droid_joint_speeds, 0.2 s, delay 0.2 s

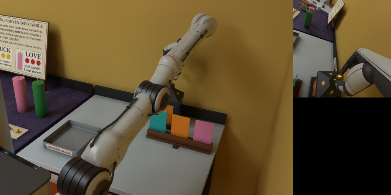R joints 3 62 8 -4 118 -104, 790 100 1124, 0 0 -100, 34 94 0, 10, tips 22 45 176, 22 88 178, 10 64 89, -15 60 80, -31 60 72. Torso joints 487. Base. Camera -410 -451 1667, 77 44 -45, 51 -86 4

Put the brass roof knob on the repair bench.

[0.10, -0.53, 0.94, 0.25, -0.72, 0.35, 1.00, 0.000, 0.000, 0.000, 0.000, 0.000, 0.000, 0.000, 0.000, 0.000, 0.000, 0.000, 0.000, 0.000, 0.000, 0.000, -0.004, 0.000, 0.000, 0.00]
